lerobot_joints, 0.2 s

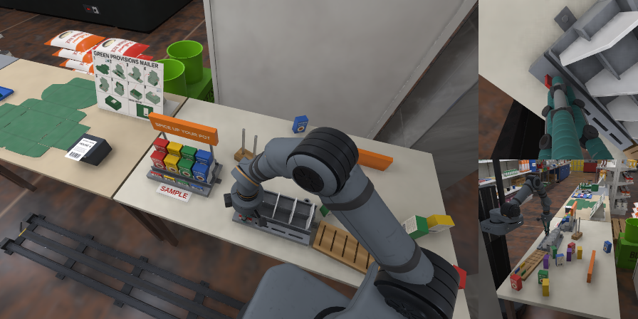R joints 14 -95 49 101 -9 34 -30, 270 344 47, 0 0 -100, 98 22 0, 10. Torso joints 791. Base. Camera 2 207 816, 50 31 -81, 52 -85 0
{"j1.pos": 13.9, "j2.pos": -95.3, "j3.pos": 49.4, "j4.pos": 101.4, "j5.pos": -8.6, "j6.pos": 33.6, "j7.pos": -29.7, "grip.pos": 8, "t1.pos": 791.0, "forward.pos": 0.0, "left.pos": 0.0, "turn_left.pos": 0.0}

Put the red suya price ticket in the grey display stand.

{"j1.pos": 14.0, "j2.pos": -95.3, "j3.pos": 50.1, "j4.pos": 101.2, "j5.pos": -8.4, "j6.pos": 33.0, "j7.pos": -29.5, "grip.pos": 6, "t1.pos": 791.0, "forward.pos": 0.0, "left.pos": 0.0, "turn_left.pos": 0.0}
